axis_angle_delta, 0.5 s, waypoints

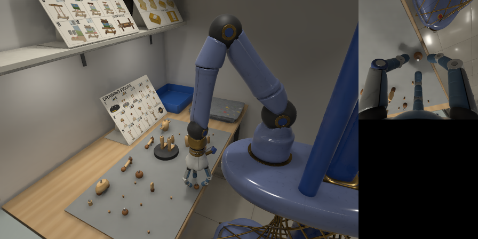R 313 129 856, 1 1 -100, -49 87 0, 44, tips 0 -30 147, 26 15 146, -26 15 146. Base. Camera 111 728 1514, 36 -79 -50, -92 -40 -3

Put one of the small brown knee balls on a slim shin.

position: -0.1 -0.1 -0.3; rotation: -0.76 -0.52 0.39 0.1; gripper: 4.1; thumb: 0.0 0.3 0.0; index: -0.2 -0.1 0.0; middle: 0.2 -0.1 0.0
base: 0.0 0.0 0.0
